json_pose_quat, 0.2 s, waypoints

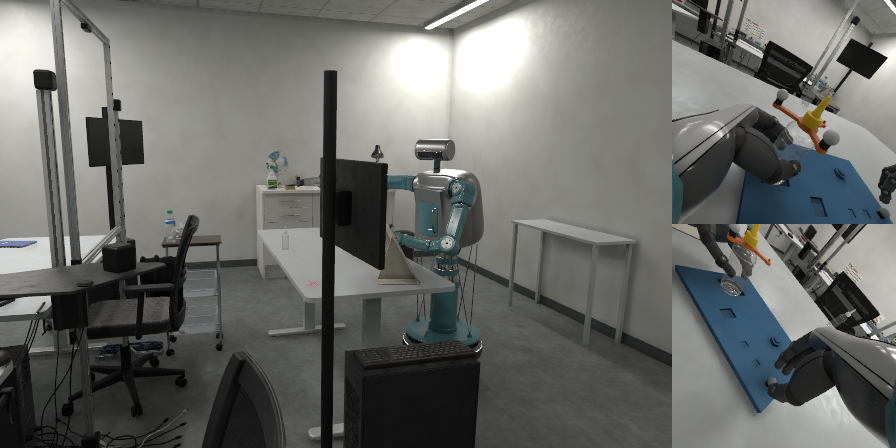R 410 -309 52, 0 1 -100, 97 24 1, 24, tips 15 28 124, 23 66 126, 6 67 125. L 492 -98 56, 6 -93 -35, -100 -9 4, 26, tips 15 -26 124, 24 -67 125, 6 -68 125. Base. Camera 1636 2289 626, -37 -91 -17, -93 37 1
{"right": {"position": [0.410, -0.309, 0.052], "rotation": [0.002, -0.618, -0.786, -0.005], "gripper": 0.024, "thumb": [0.015, 0.028, 0.124], "index": [0.023, 0.066, 0.126], "middle": [0.006, 0.067, 0.125]}, "left": {"position": [0.492, -0.098, 0.056], "rotation": [0.398, 0.614, -0.547, 0.406], "gripper": 0.026, "thumb": [0.015, -0.026, 0.124], "index": [0.024, -0.067, 0.125], "middle": [0.006, -0.068, 0.125]}, "base": [0.000, 0.000, 0.000]}

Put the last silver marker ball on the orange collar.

{"right": {"position": [0.413, -0.311, 0.040], "rotation": [-0.001, -0.618, -0.786, 0.001]}, "left": {"gripper": 0.011, "thumb": [0.013, -0.037, 0.121], "index": [0.023, -0.062, 0.123], "middle": [0.006, -0.062, 0.123]}}
